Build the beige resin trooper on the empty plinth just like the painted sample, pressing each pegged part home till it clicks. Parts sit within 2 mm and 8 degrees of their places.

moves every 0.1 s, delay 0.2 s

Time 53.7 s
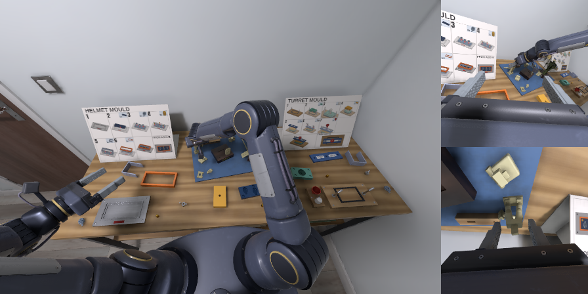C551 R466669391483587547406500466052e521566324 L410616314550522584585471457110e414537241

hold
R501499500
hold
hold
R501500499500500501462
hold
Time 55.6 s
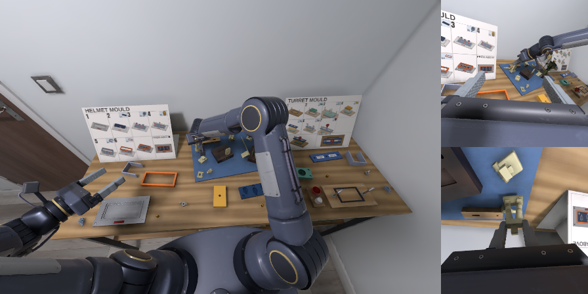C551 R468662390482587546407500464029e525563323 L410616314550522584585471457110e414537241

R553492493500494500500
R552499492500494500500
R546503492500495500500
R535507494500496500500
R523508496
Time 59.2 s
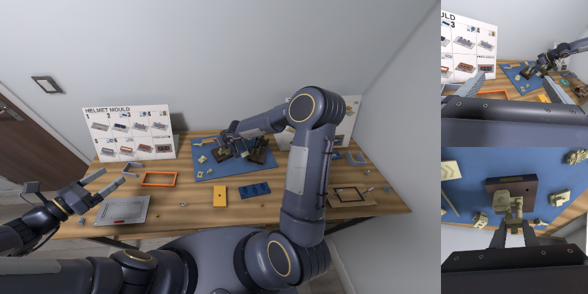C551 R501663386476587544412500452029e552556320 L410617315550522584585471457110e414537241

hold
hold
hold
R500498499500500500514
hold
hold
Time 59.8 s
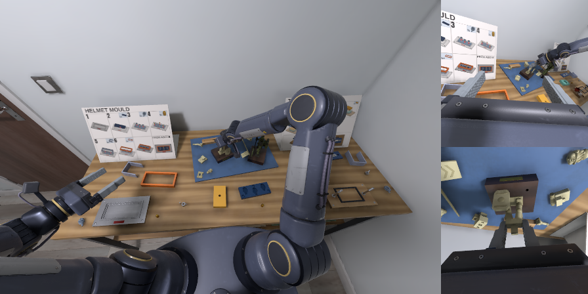C551 R501663386476587544412500452029e552556320 L410616314550522584585471457110e414537241

hold
hold
R501500499
R501498498
R501495497
R501489496500499500500
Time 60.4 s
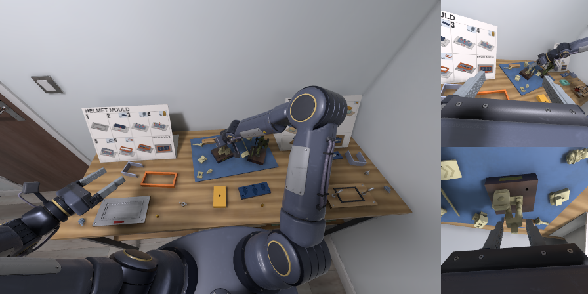C551 R500663386476587544412500452043e552556320 L410616314550522584585471457110e414537241

R501481493500498499500
R497476487498494496515
R488474479497489492500
R477478471495484488500
R467486463493480486500
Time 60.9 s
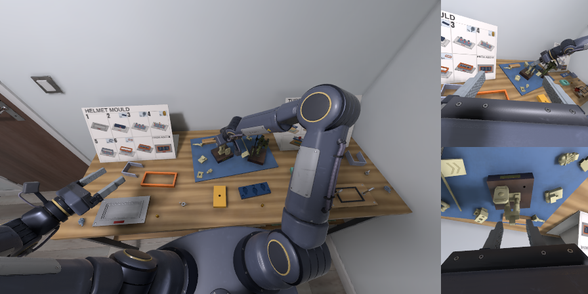C551 R500656383476588542414502448043e556553316 L410616314550522584585471457110e414537241

R461494458492477486500
R461501457491476486500e472506509
R464512460490476487500
R471524468490476489500
R479537475490476490500
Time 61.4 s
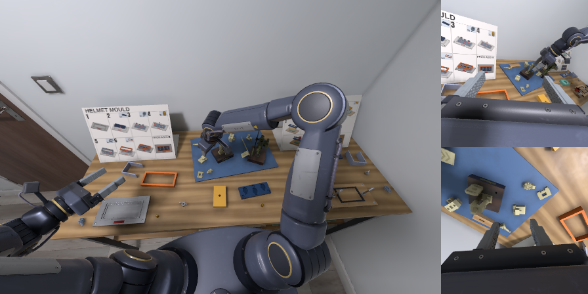C551 R483649363487596523442511419058e549553317 L410616315550522584586471457110e414537241

R488546483490479492500
R494545489492483495500
R498536494495489497500
R499523496497494499500
R500511498
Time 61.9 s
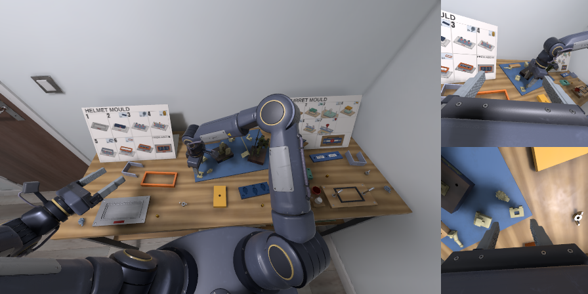C551 R472669351499600502480502402058e536568329 L410616314550522584585471457110e415537241

R501504499
hold
hold
hold
R501502500
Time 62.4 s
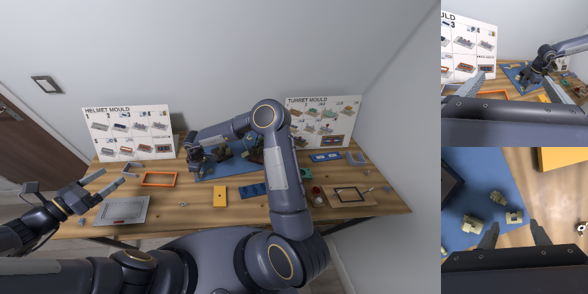C551 R472676351500600500485500401058e533572332 L410616314550522584585471457110e414537241

R501507500500500499500
R501513500
R501516499
R501514500
R501510499
R501504500500501500500
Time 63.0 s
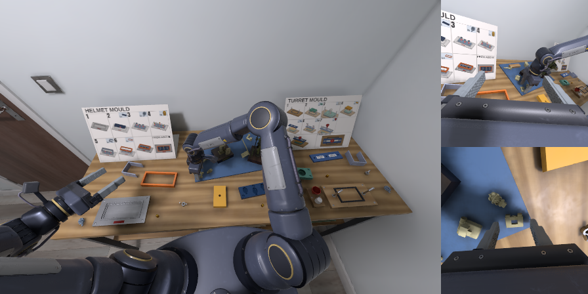C551 R472681351501600499485499401058e532575333 L410616314550522584585471457110e414537241

hold
R501499499
R501499499501500500460
R501499499501500500460
R501499499500500500460
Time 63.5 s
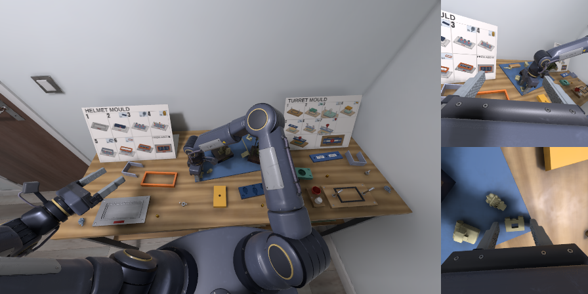C551 R472684351501600499484499401058e531577334 L410616314550522584585471457110e414537241

hold
R500499500500500500460
R500499499500500500460
R501500499
hold
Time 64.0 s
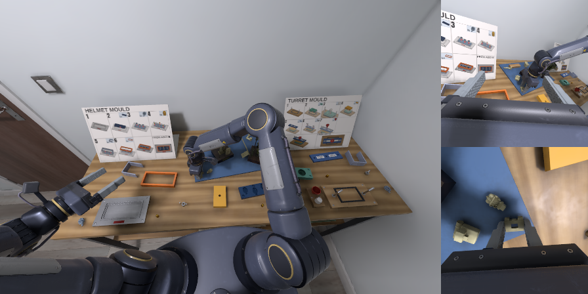C551 R472684351501600500484500401035e531577334 L410616314550522584585471457110e414537241

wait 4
R501496499
R501492500
R502482500500502501500
R503472502500506501500
R505460504501512500500e509476487
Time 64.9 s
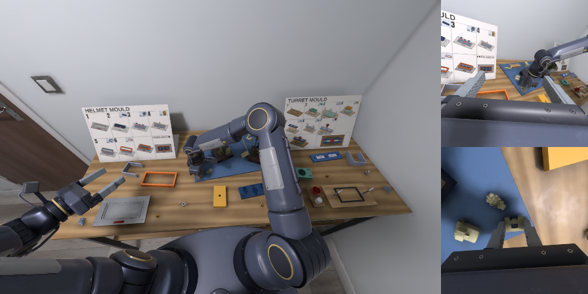C551 R472682351501600500484500401035e531576333 L410616314550522584585471457110e414537241

R506452506500517500500e510472484
R509448509500521500500
R514452514500523500500
R522464522501523500500
R529478531500523501500
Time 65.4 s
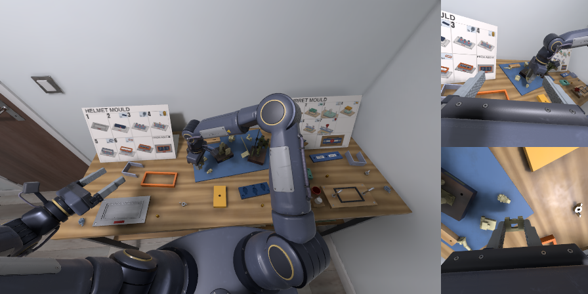C551 R474661354500600500461500408035e537564327 L410617314550522584585471457110e414537241

R535490538500523501500
R538497542501523500500
R538501541501522500500
R535504537500520500500
R525506527500514501500
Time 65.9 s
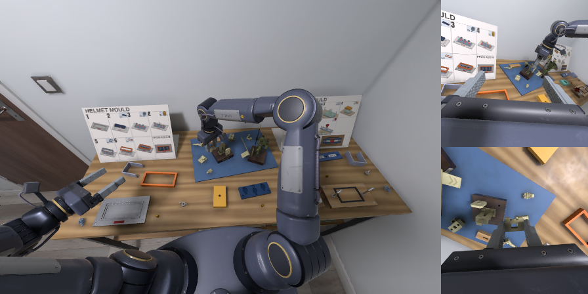C551 R490650371499600501426500433035e546561325 L410617314550522584585471457110e414537241

R517508517501509500500
R508507507501504500500
R502504502
R501502500
R501501499
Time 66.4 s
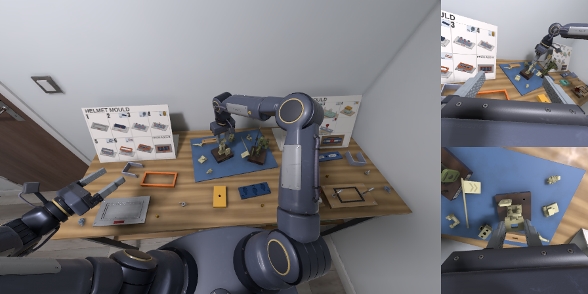C551 R501654384499600501412500452035e549566328 L410617314550522584585471457110e414537241

hold
hold
hold
R500500499
R500501499
R500502499
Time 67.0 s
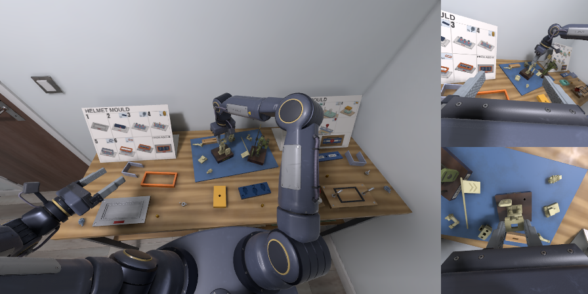C551 R501655384499600501412500452035e549566328 L410617314550522584585471457110e414537241

R501504499
R501505499
R501504499
R501503499
R501502500
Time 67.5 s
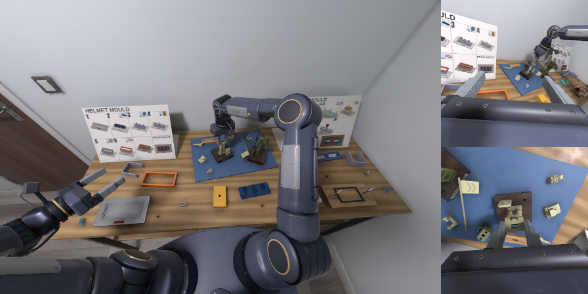C551 R501657384499600501412500452035e549567329 L410617314550522584585471457110e414537241

hold
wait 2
R500500499
R500502499
R500505499
R501506500
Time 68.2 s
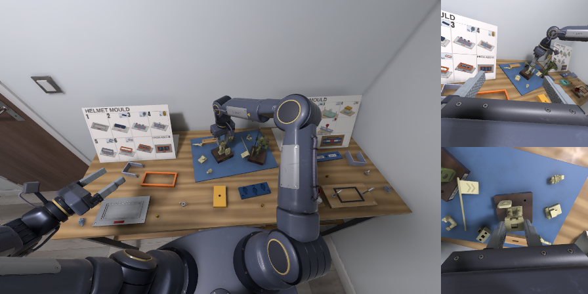C551 R501658384499600501412500452035e549567330 L410617314550522584585471457110e414537241

R501505500
R501503499
R500502499
hold
hold
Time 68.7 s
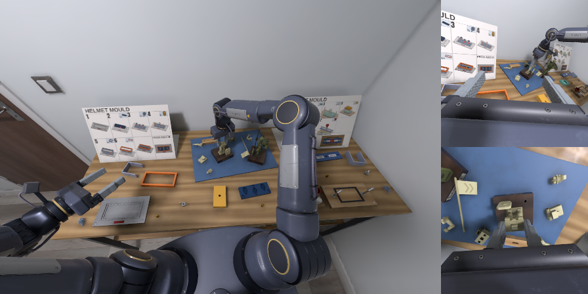C551 R501661384499600501412500452035e549569330 L410617314550522584585471457110e414537241

hold
R501499499500500500514
hold
hold
hold
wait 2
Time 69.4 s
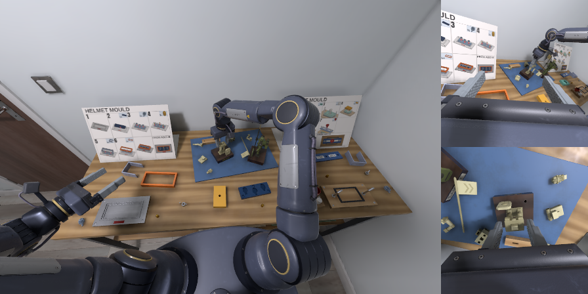C551 R501661384499600501412500452049e549569330 L410617314550522584585471457110e414537241

R500498499
R500495499
R501491501500501500500
R503486502501502500500
R506484508503506500500
R510485517505512499500
R515491526507519498500
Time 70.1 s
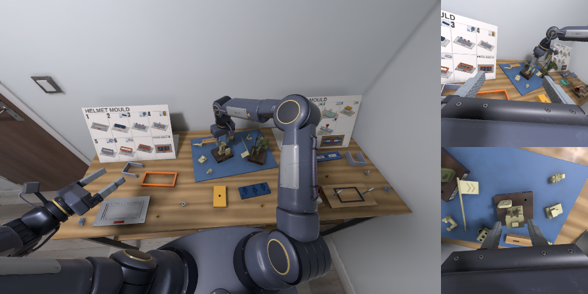C551 R502658385499600501411500454049e549567329 L410617314550522584585471457110e414537241

R519496534510524499500
R520503536513528500500e491502501
R518512532514528501500e488503502
R514520526514527502500
R511528519512523502500
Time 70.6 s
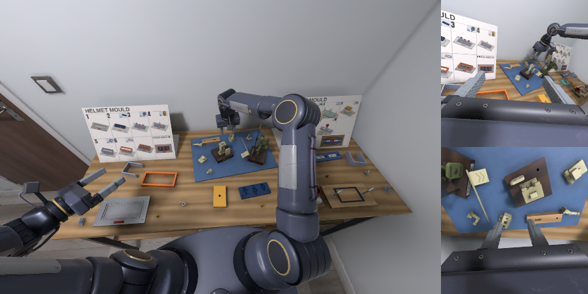C551 R509654399504599516401506489049e547567329 L410616314550522584585471457110e414537241

R506529512509517502500
R504525508507511502500
R503516504504505501500
R502509501
hold
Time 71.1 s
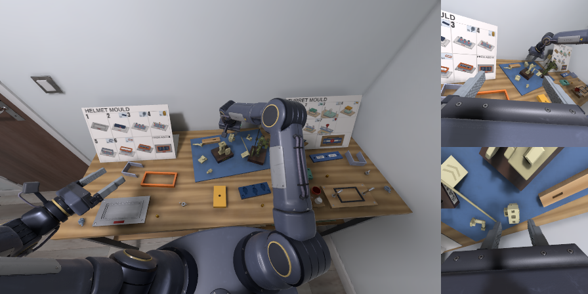C551 R514667410510594532404501527049e541571332 L410616314550522584585471457110e414537241

R501500500
hold
hold
hold
R501503500500501500500
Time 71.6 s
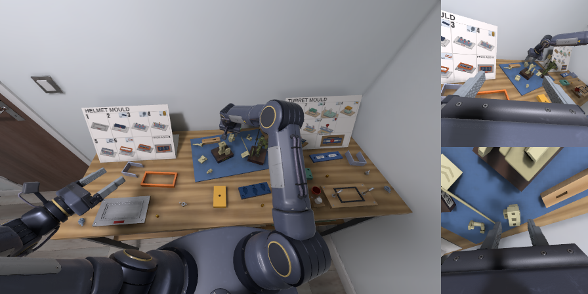C551 R515670410510594533404500528049e541572333 L410616314550522584585471457110e414537241

R501507501
R502512503
R503515505501500501500
R503514504
R502509502
R501503501
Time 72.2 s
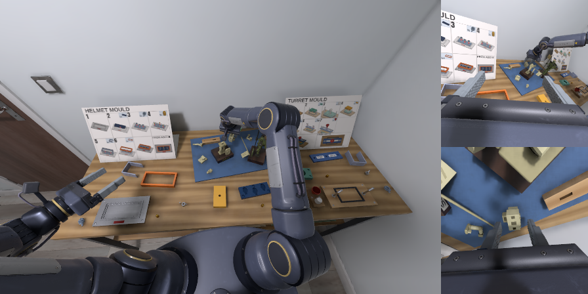C551 R515675412510594533404500529049e540576335 L410616314550522584585471457110e414537241

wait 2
R500499499500500500460
R500499499500500500460
R500499499500500500460
hold
R501500499500500500460
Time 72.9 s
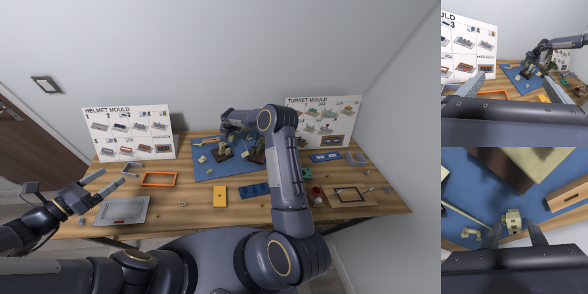C551 R516677413510594533404499529049e540578336 L410616314550522584585471457110e414537241

R501500499500500500468
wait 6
R501497499
R501493499500499500500
R500485499499496499500
R500479498498491499500
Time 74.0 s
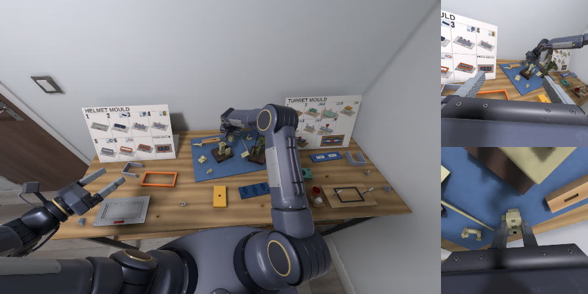C551 R516677412510594533404500529025e540578335 L410616314550522584585471457110e414537241

R499475498495483498500
R499475496493476497500
R498474496492471497500
R498474495492469497500
R498474495493467498500e511499499
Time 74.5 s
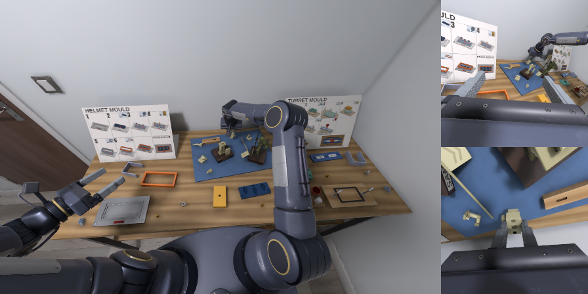C551 R515667412506596528400504505025e546575334 L410616314550522584585471457110e414537241

R498474495494467499500
R498474494494466500500
R497475494494466501500
R496477492495466501500
R495482488496466502500
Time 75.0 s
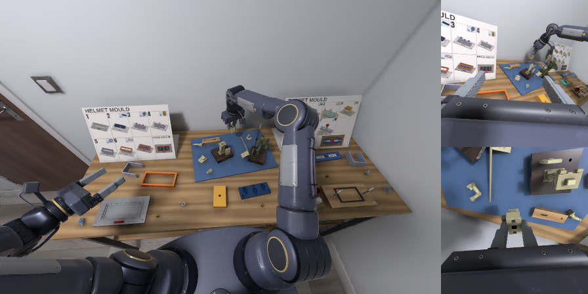C551 R514653409495599516416505447025e553574333 L410616314550522584585471457110e414537241

R493487483497466503500
R491493479498466504500
R489496476498465505500
R489498475498466506500
R488499474499467507500
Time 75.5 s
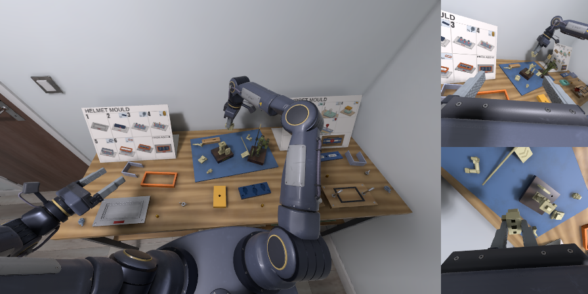C551 R510645402485599503464497407025e558575333 L410616314550522584585471457110e414537241

R488500473500467508500e510501498
R489501474501468508500
R490502477501471508500
R493505483501479506500
R495508489500486504500
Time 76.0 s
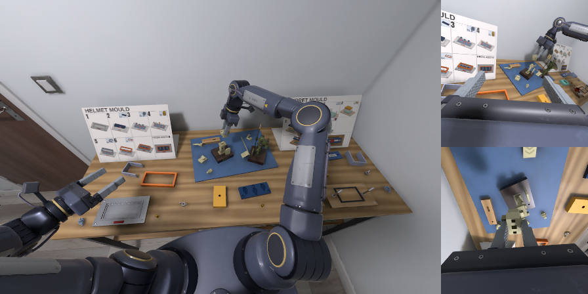C551 R503644389475596490526496403025e564576332 L410616314550522584585471457110e414537241

R498507494500493502500
R500505497
hold
R500500499
hold
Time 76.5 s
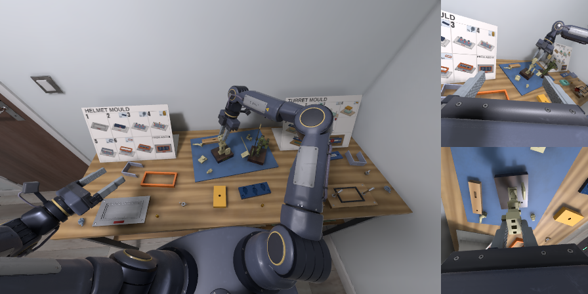C551 R501648384472595484548499412025e566579333 L410616314550522584585471457110e414537241

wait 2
R501500499
R501501499500500501500
R501503499
R500504499
R500504499
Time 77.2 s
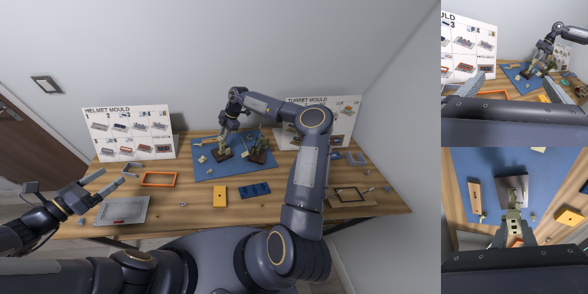C551 R501649384471594484547500412025e566579333 L410616314550522584585471457110e414537241

R501504499
R501504499
R501503499
hold
hold
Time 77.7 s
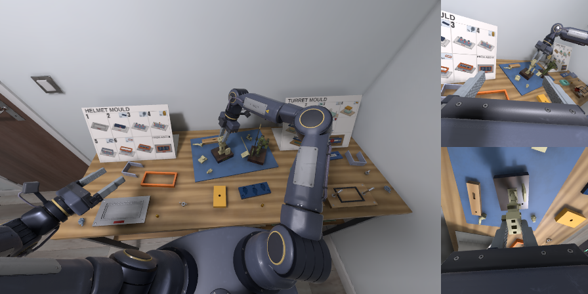C551 R501651384471594484547500412025e567580334 L410616314550522584585471457110e414537241

R501499499501500500500
hold
hold
R501500499
R501502499
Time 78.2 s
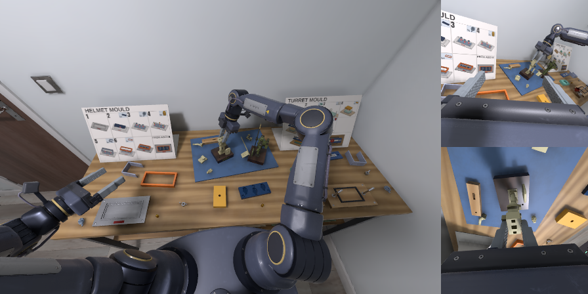C551 R501651384471594485547500412025e567580333 L410616314550522584585471457110e414537241

R501504499
R501505499500500499500
R501505499
R501506499
hold
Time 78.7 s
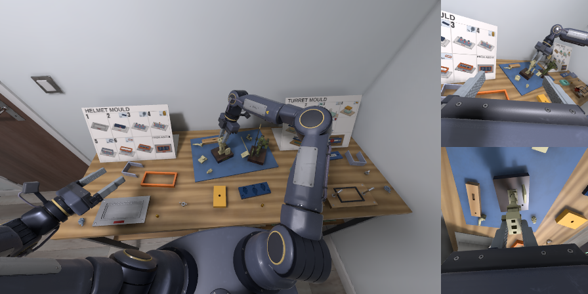C551 R501652384471594484547500412025e567581334 L410616314550522584585471457110e414537241

hold
R502507499
R502508498
R502509498499500499500
R502509498
hold
R502510498500500498500
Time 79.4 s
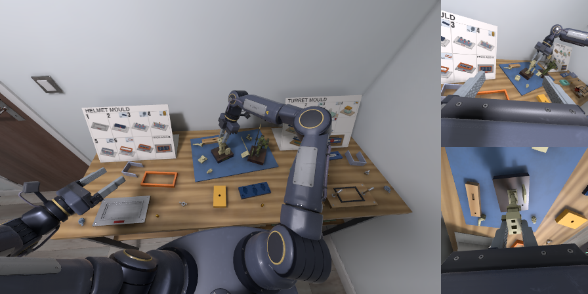C551 R501652384471594484547500412025e567581334 L410616315550522584585471457110e414537241

hold
hold
R502506499
R502503499500500499500
R502500499
R502497500501500500500
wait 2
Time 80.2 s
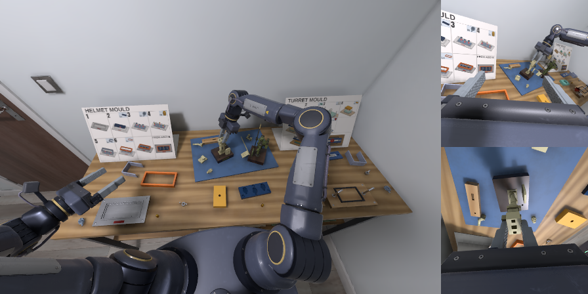C551 R501652384471594483547499412025e567581334 L410616315550522584585471457110e414537241

hold
R501499499500500500500
hold
hold
hold
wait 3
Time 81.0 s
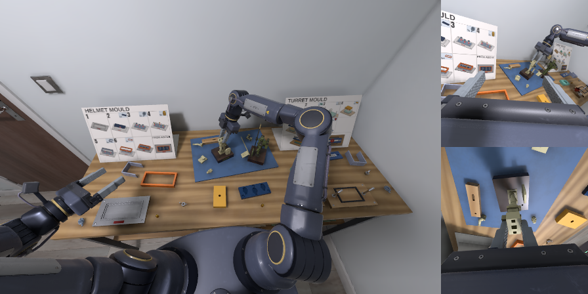C551 R501652384470594484547500412025e567581334 L410616314550522584585471457110e414537241

hold
R501499499500500500514
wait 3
L501500499500500500460
R500497500 L503502503500500502460
R501493500501500500500 L506505508499501506460
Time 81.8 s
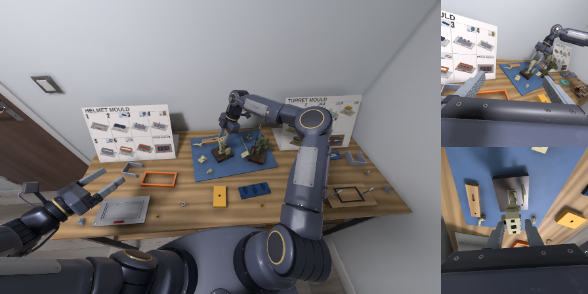C551 R501652384470594484547500412039e567581334 L410616314550522584585471457110e414537241

R504488498502499499500 L512511517498503512460
R507484496503499499500 L519517528497505519460
R513485488507499499500 L525523537496507524460
R521488478512498497500 L528527542495509528460
R529492466517496495500 L529529543494511530470
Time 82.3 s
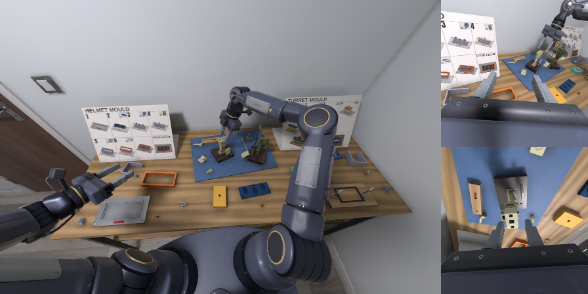C551 R503647383471595487548502412039e568578332 L416622324548535580587488453060e414537241

R532497460520495494500 L528528542493513529500
R531505461521495493500 L528527541493514526500
R526513468519495493500 L525523539494513523500
R520519476517495493500 L522521536495512521500
R515524482516496493500 L523521536494514520500e518505553
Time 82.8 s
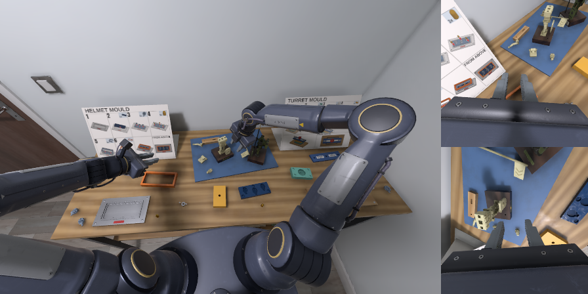C551 R518646366481597518556526421039e582558310 L431638347540566564570523433023e405541254

R510528488514497493500e481489499 L523522536493515520500e529506556
R507526492511497494500e480494506 L524524539492517521500e540509559
R504517495507498496500e487499508 L526526541491519521500
R502509497504499498500e494501506 L527526542489521520500
L528526542488523519500
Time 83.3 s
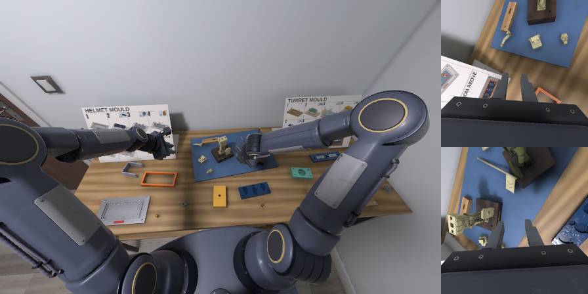C551 R524659358490591541564537433039e576550304 L444650368527585544537533413023e416545282

L527525541488523518500
L525523538489522515500
L523521535489520512500
L519519531490517509500
L516517526492514507500
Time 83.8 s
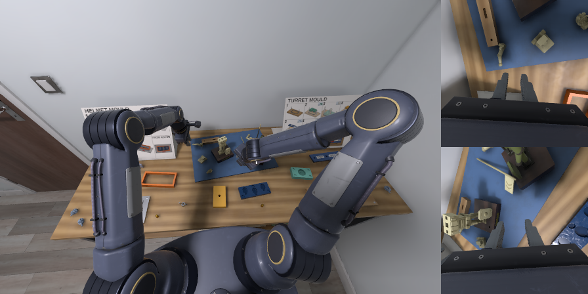C551 R524661358491590543565538434039e574550305 L457664390510598516489517402023e440563311

R500499499 L513517520494512506500
L509518515495509504500
L505514509497505502500
L501508503
L500502500
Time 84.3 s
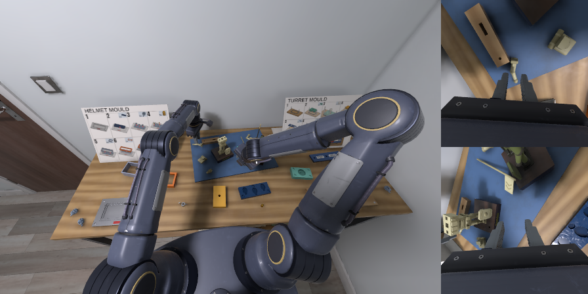C551 R524661358491590543565538434039e574550304 L465674401500600500466500406023e453593325

L500500499
hold
hold
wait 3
R498500498 L499498497
hold
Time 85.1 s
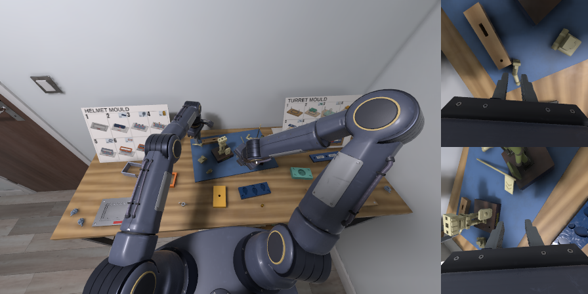C551 R524661358491590543565538434039e574550304 L465676402500600500466500406023e454598326

hold
hold
L499503499
L499507499
L499513498500501500500
L500517498
